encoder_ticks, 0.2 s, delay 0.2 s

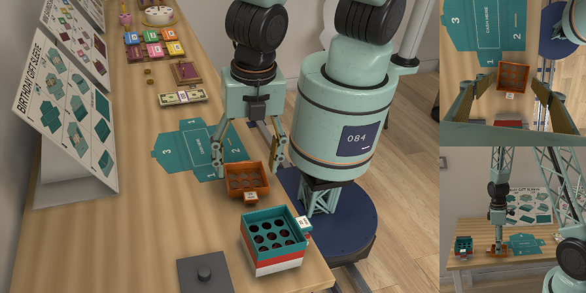R joints 58 28 140 0 12 -52, 288 -412 810, 0 0 -100, 12 99 0, 113. Torso joints 22. Camera 903 -633 1387, -76 19 -62, 24 97 1
2708,2371,3642,2053,2181,1458,113,22

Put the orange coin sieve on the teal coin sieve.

2708,2381,3644,2054,2168,1457,113,22
